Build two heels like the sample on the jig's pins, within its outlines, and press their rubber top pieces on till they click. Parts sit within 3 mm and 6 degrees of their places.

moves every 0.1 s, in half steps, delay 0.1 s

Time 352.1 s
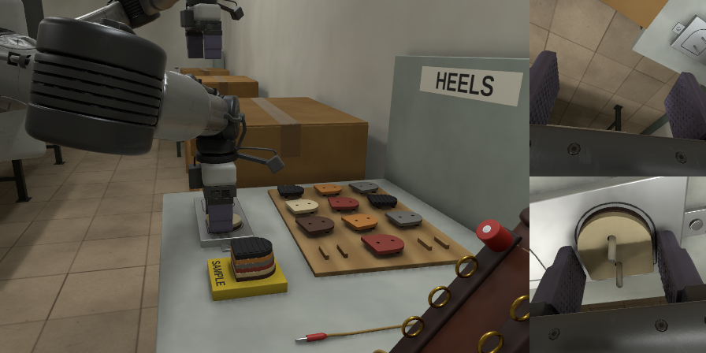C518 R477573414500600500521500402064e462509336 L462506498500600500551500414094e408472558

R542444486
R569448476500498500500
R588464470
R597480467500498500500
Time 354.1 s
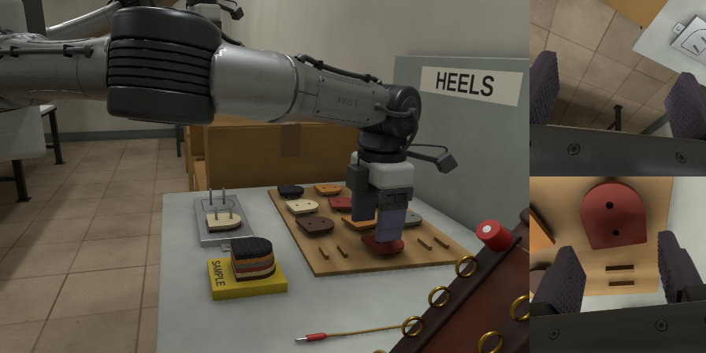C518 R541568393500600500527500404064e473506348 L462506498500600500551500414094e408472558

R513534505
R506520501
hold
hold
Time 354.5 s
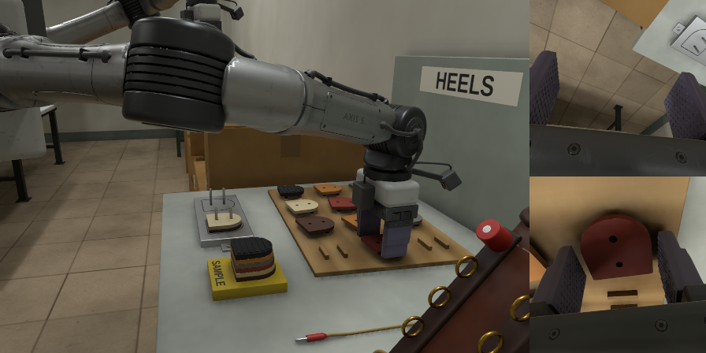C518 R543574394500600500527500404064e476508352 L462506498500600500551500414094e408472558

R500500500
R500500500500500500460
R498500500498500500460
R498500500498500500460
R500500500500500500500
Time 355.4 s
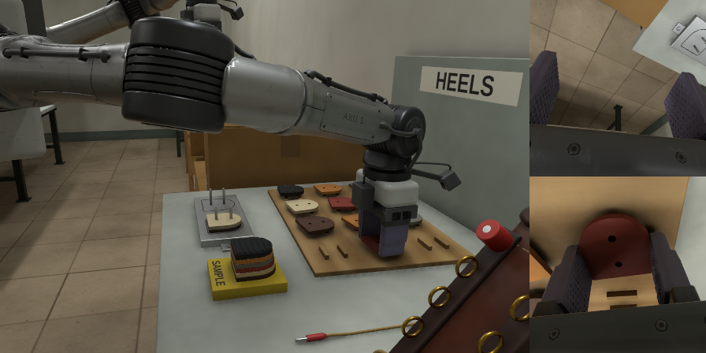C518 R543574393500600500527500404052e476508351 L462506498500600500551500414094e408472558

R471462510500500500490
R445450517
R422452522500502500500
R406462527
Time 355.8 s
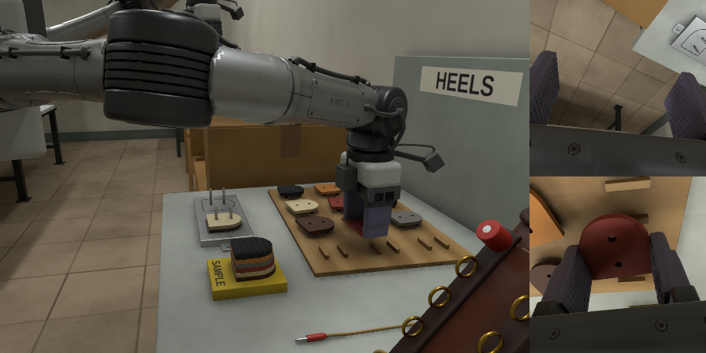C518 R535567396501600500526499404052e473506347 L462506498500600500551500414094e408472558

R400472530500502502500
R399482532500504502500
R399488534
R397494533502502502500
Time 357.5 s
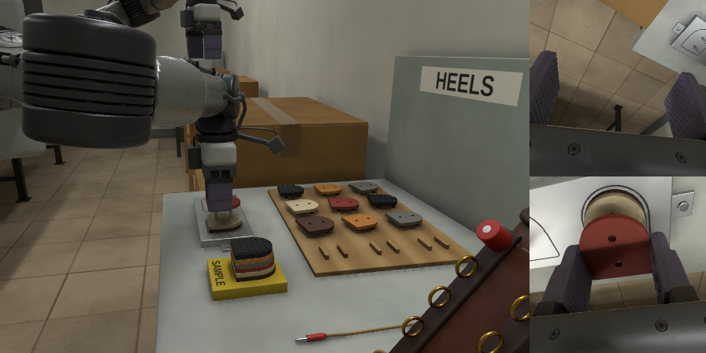C518 R478565414500600500521500402052e461508335 L462506498500600500551500414094e408472558

R498502500
R498506500
R498510500
R500510500
R500510500
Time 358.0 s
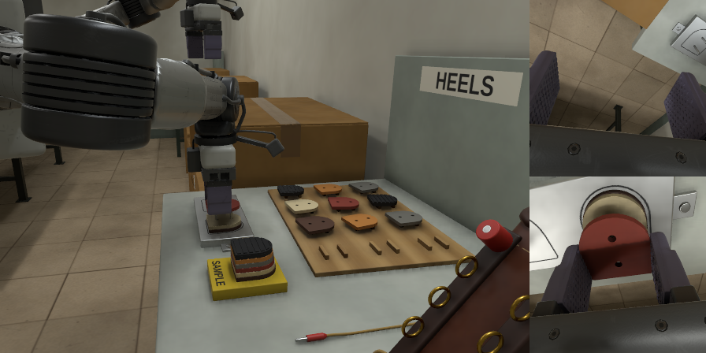C518 R477566414500600500521500402052e461508335 L462506498500600500551500414094e408472558

R500512500
R500512500
R500512500
R500512500
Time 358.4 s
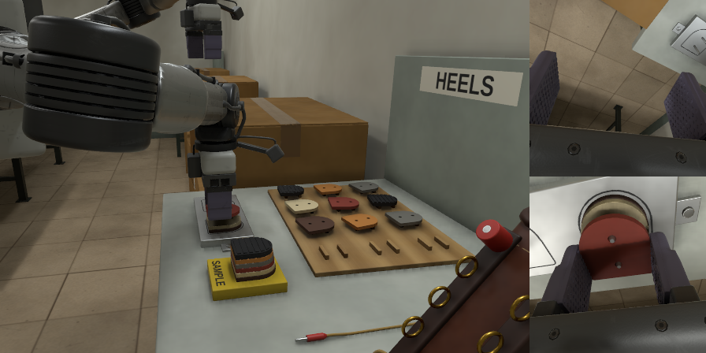C518 R477569414500600499521500402052e462508335 L462506498500600500551500414094e408472558

R500512500
R500512500
R500510500
hold
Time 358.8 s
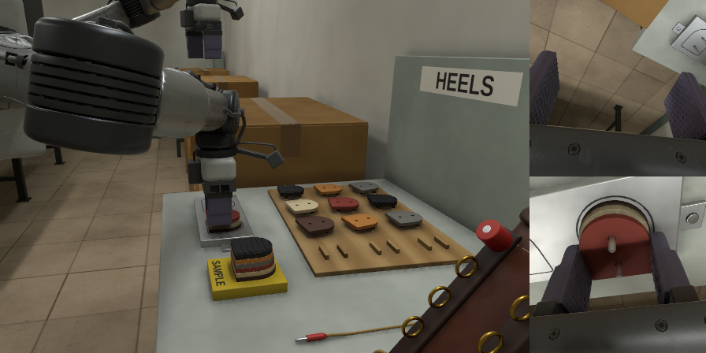C518 R477571414500600499521500402052e462509335 L462506498500600500551500414094e408472558

hold
R500500500500500500511
hold
hold
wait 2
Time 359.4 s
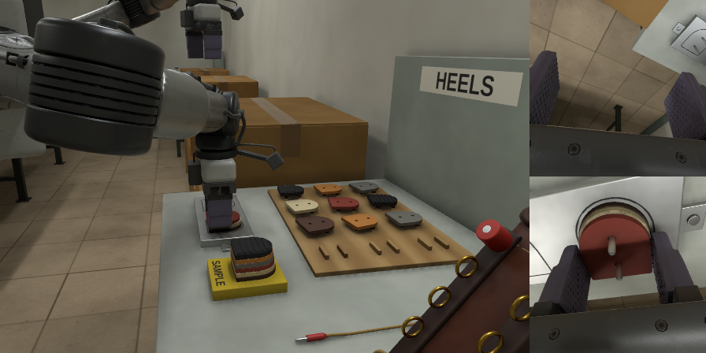C518 R477572414500600500521500402060e462509335 L462506498500600500551500414094e408472558

hold
R502498500
R512478501
R528454502
R556448504
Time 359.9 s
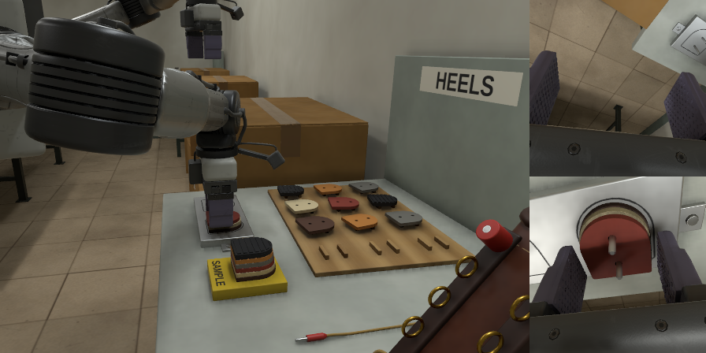C518 R478570414500600500521500402063e462509335 L462506498500600500551500414094e408472558

R585458506500498500500e518482520
R601474507e528478531
R607484506500498500500
R607492506500498500500
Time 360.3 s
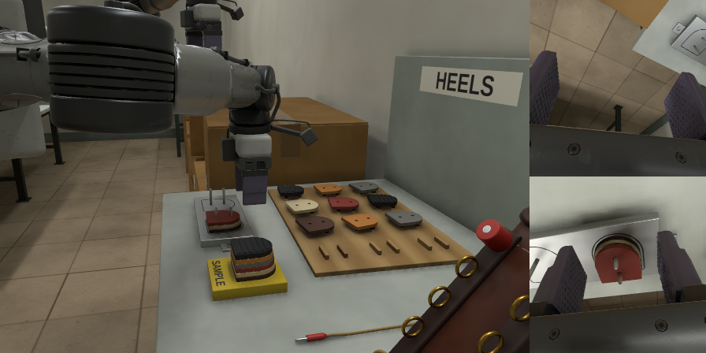C518 R494561415500600500522500402063e466505339 L462506498500600500551500414094e408472558

R607500508500496498500
R607506508
R607508506500498500500
R605510506500498500500
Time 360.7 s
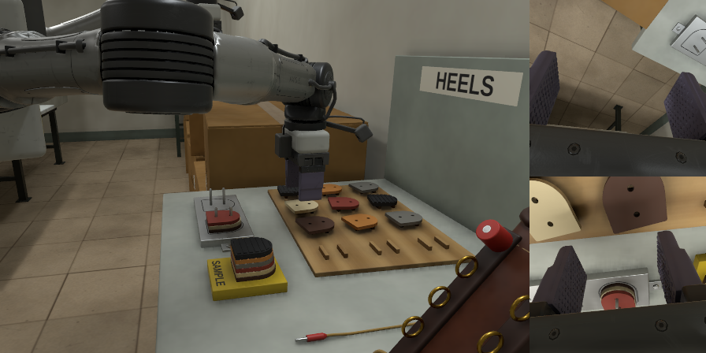C518 R517561416500600500524500403063e473503348 L462506498500600500551500414094e408472558

R605514508e540498564
R605518508500498498500e542500572
R607518508500496498500e539504578
R597520506
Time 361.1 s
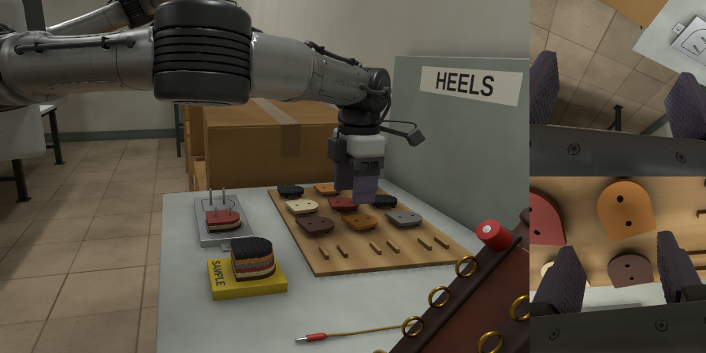C518 R540563418499600500525500403063e482503362 L462506498500600500551500414094e408472558

R581518505
R548514504498498498500
R518508502
hold
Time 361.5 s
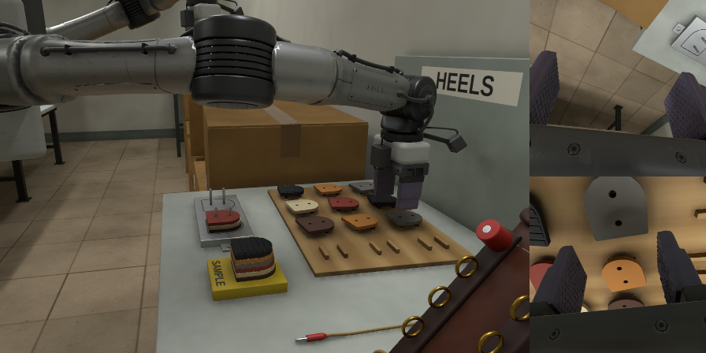C518 R556566419500600500527500404063e488506376 L462506498500600500551500414094e408472558

R500502498500500500500
R500502500
hold
R508518500500502500500
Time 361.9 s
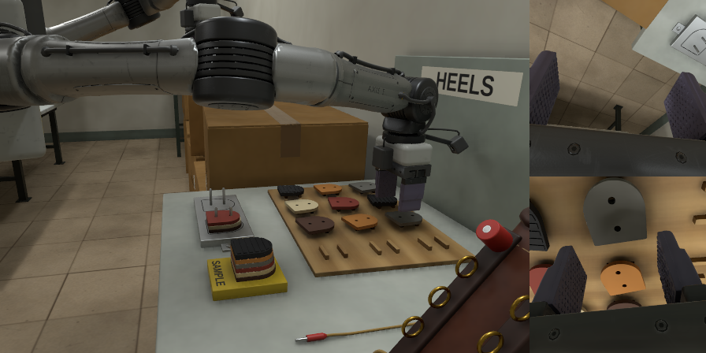C518 R557566419500600500527500404063e488506377 L462506498500600500551500414094e408472558

R518536500
R516540501
R510532502
R504518501
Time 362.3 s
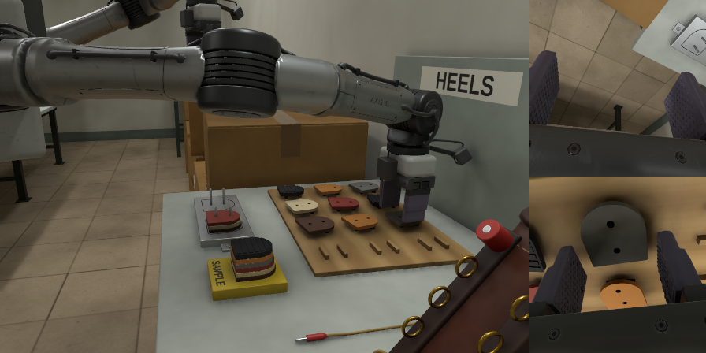C518 R559572419500600500526500404063e489509380 L462506498500600500551500414094e408472558

R502506498
hold
R500500500
R500500502500500500460
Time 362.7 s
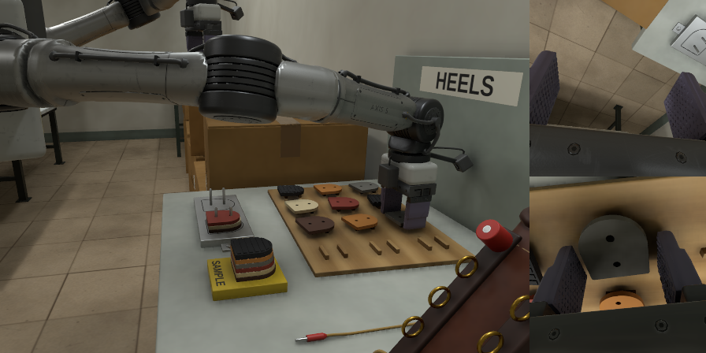C518 R560574419500600500526500404063e490511382 L462506498500600500551500414094e408472558

R500500500500500500460
R500500500500500500460
hold
R500500500500500500460
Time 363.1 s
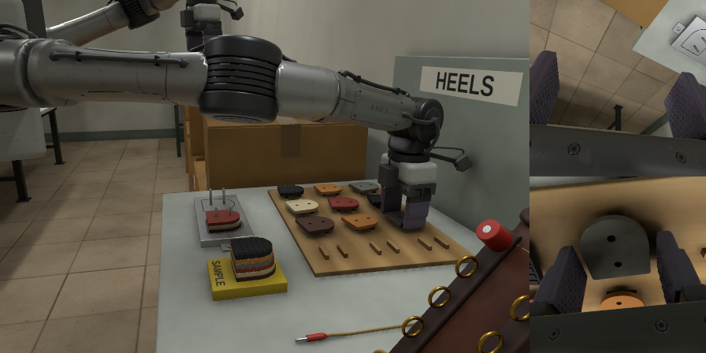C518 R560574419500600500526500404058e490511382 L462506498500600500551500414094e408472558

R500500500500500500490
R498500500500500500490
R482482498500500500490
R460460498
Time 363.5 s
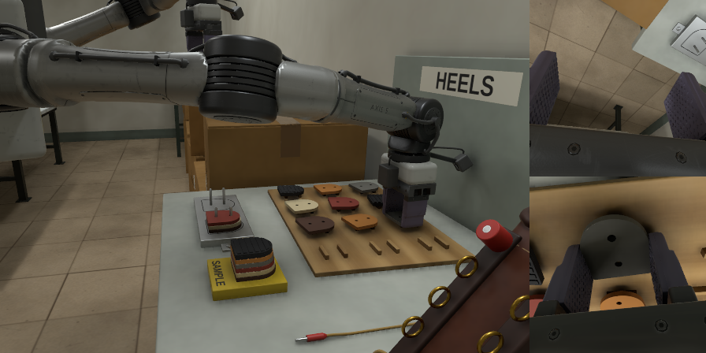C518 R560574419500600500526500404050e490511381 L462506498500600500551500414094e408472558

R432450494500502500500e475458427
R410456491
R397468493500502502500
R391476493500502502500
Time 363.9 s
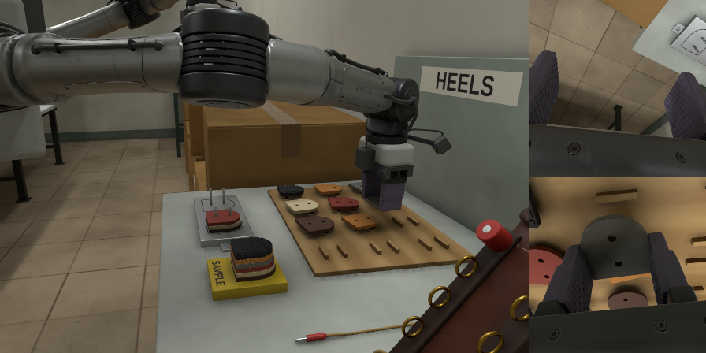C518 R547565418501600500526500403050e485504367 L462506498500600500551500414094e408472558

R389482493
R391486493500502502500
R391492493
R389494493502502500500
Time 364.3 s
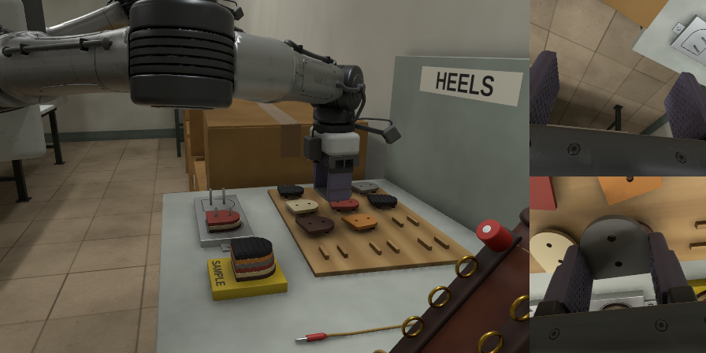C518 R524561417501600500524499403050e476503352 L462506498500600500551500414094e408472558

R389498493e458504448
R389502493500504502500
R389508493
R391514493
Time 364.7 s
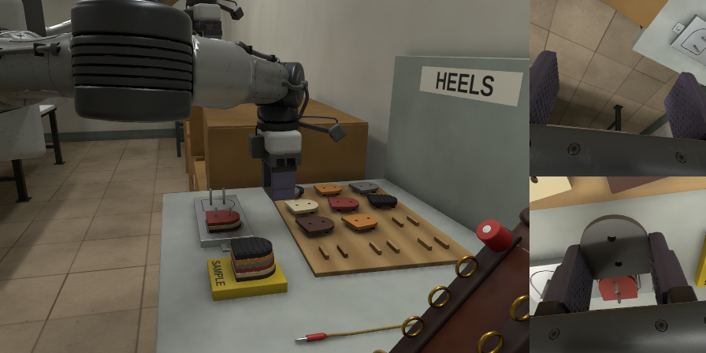C518 R500560415501600500523500403050e467504341 L462506498500600500551500414094e408472558

R401518493500502502500
R417522495
R447516497
hold
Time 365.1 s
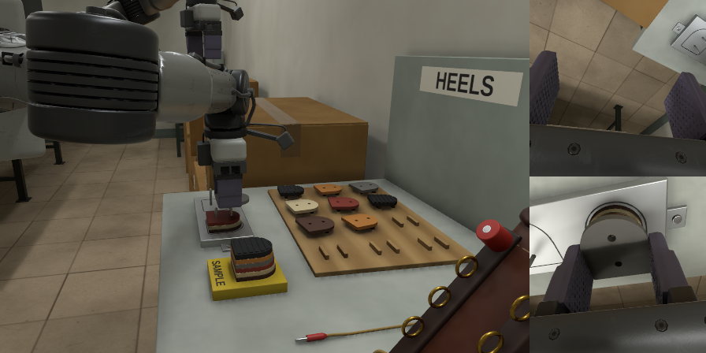C518 R480564414500600500521500402050e461507335 L462506498500600500551500414094e408472558

hold
hold
R500502500
hold
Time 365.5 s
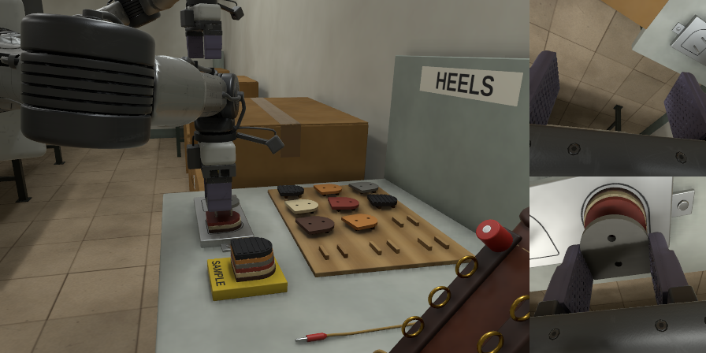C518 R477565414500600500521500402050e461508334 L462506498500600500551500414094e408472558

R500504500500502500500
R502506500
R500510500
R500512500
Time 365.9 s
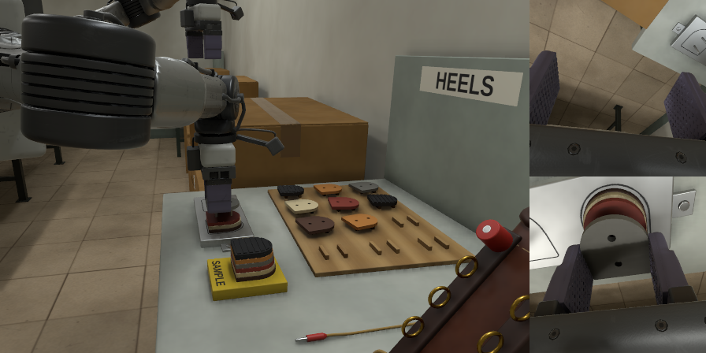C518 R477566414500600500520500402050e461508334 L462506498500600500551500414094e408472558

R500512500
R500510500
R500510500
R500512500
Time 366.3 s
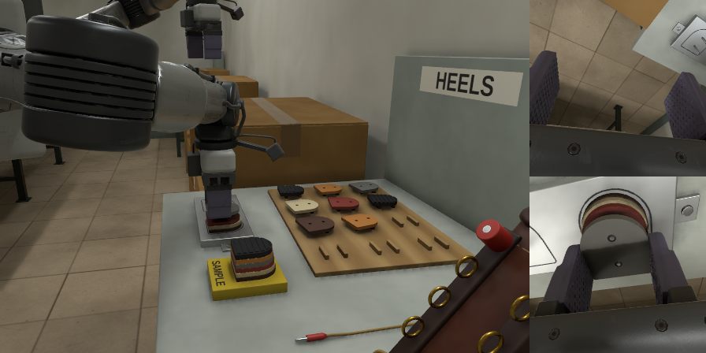C518 R477568414500600500520500402050e461508335 L462506498500600500551500414094e408472558

R500512500
hold
R500502500
hold
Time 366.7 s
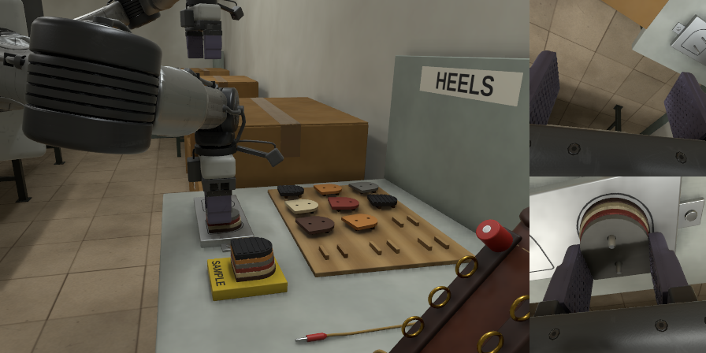C518 R477570414500600500520500402050e462509335 L462506498500600500551500414094e408472558

hold
R500500500500500500511
hold
hold
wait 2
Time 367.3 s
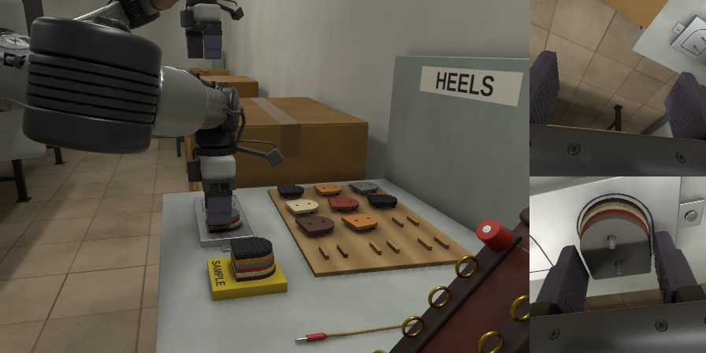C518 R477570414500600500520500402061e462509335 L462506498500600500551500414094e408472558

hold
R508488500
R522462501
R549448500500498500500
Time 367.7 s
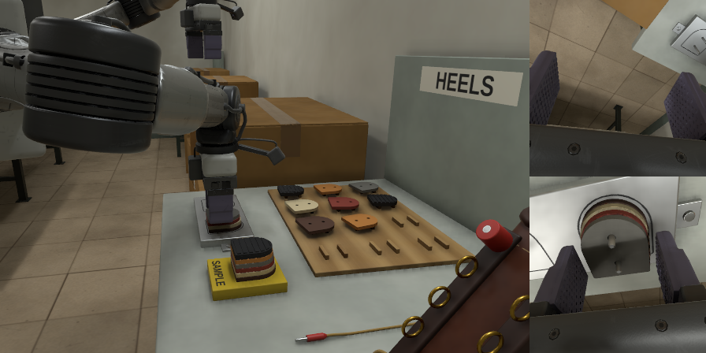C518 R478568414500600500520500402061e462509335 L462506498500600500551500414094e408472558

R578456500500492500500
R600472503500488500500e524482523
R610488503500488500500e532480533
R612500503500488500500
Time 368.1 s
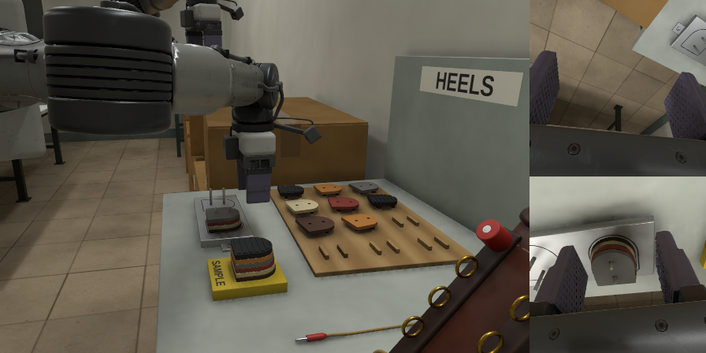C518 R496560414500600500526500404061e464506338 L462506498500600500551500414094e408472558

R610510503500488500500
R610514503500488498500
R608520502500488498500
R602522501500488498500
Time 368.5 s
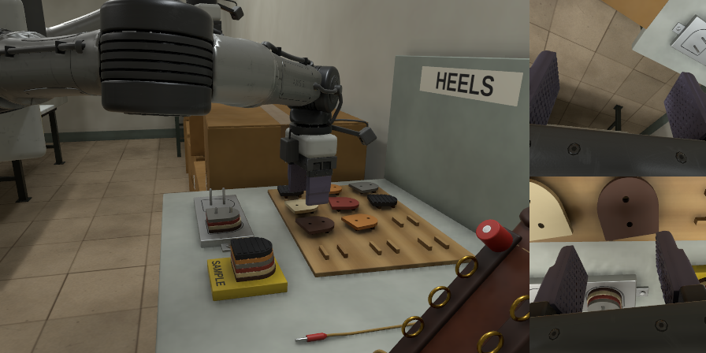C518 R519562414499600500535500406061e472504347 L462506498500600500551500414094e408472558

R592524501500488498500
R566520500498490498500e528500543
R533510501
R508504500500498500500
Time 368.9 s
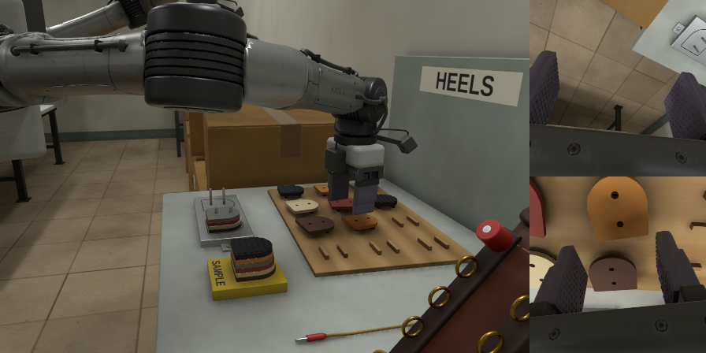C518 R536566415500600500542500409061e479504357 L462505498500600500551500414094e408472558

hold
hold
R510520502500502498500
R518540504500504498500
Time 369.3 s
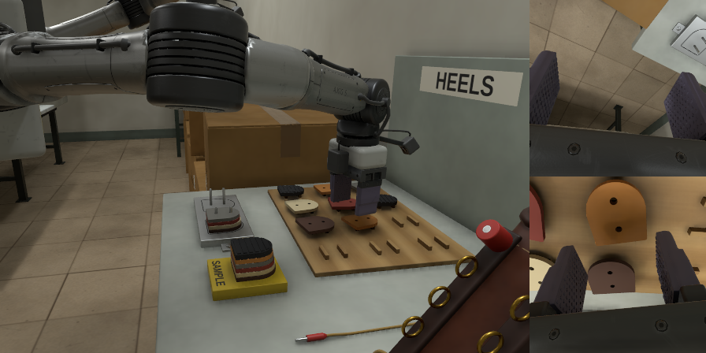C518 R536567415500600500542500409061e480504358 L462506498500600500551500414094e408472558

R516542503
R508530502
R502514500
R500504500
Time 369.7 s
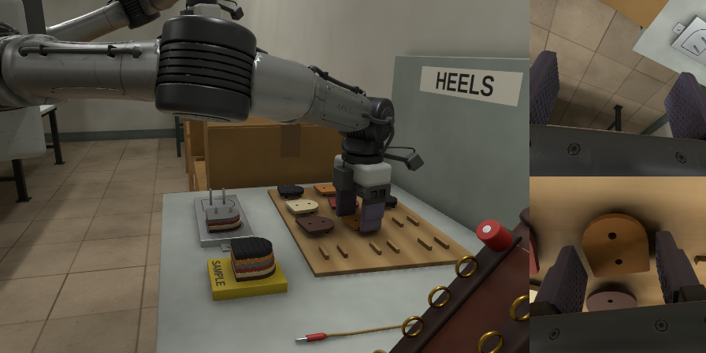C518 R539574415500600500541500409061e482507361 L462506498500600500551500414094e408472558

hold
hold
R500500500500500500460
R500500500500500500460
R500500500500500500460
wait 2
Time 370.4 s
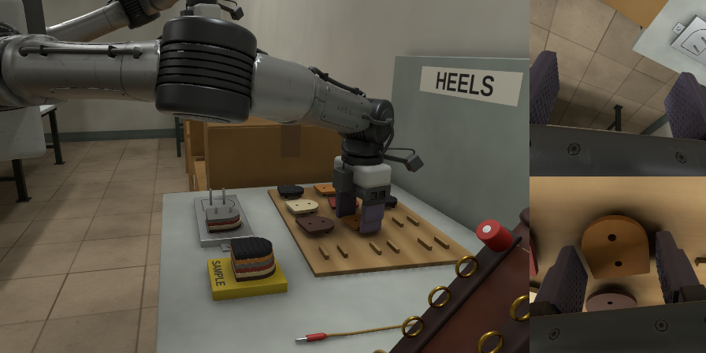C518 R539574415500600500541500409061e482507361 L462506498500600500551500414094e408472558

R500500500500500500460
R500500500500500500490
R500500500500500500490
R490486500500500500490
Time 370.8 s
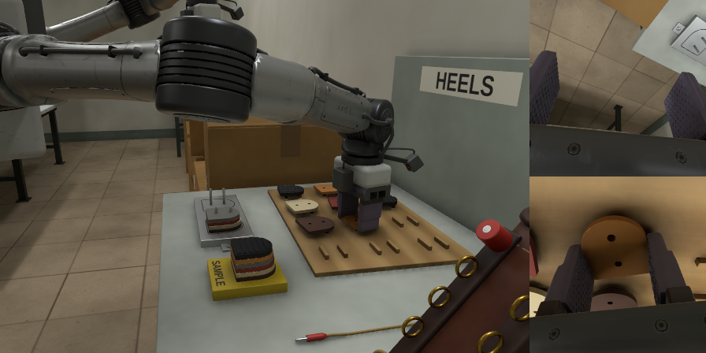C518 R539574415500600500541500409048e482507361 L462506498500600500551500414094e408472558

R467460499
R439446497500504500500
R413450496500508502500e466482448
R396462496500510502500e461484445
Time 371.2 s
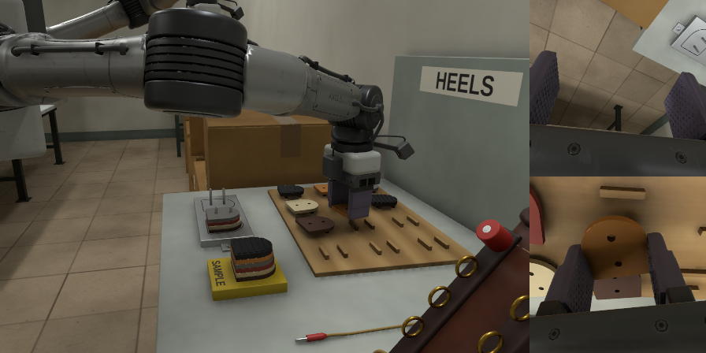C518 R532567415501600500540500408048e478505355 L462506498500600500551500414094e408472558

R388472497500510502500
R384482498500512502500
R384492498500512502500
R384500496500510502500
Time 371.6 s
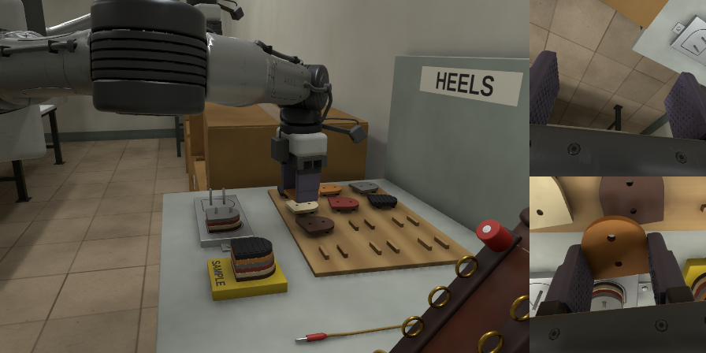C518 R509561415501600500532500405048e470504344 L462506498500600500551500414094e408472558

R384506496500510502500
R392514498500512500500
R404524498500512502500
R433524498500510502500
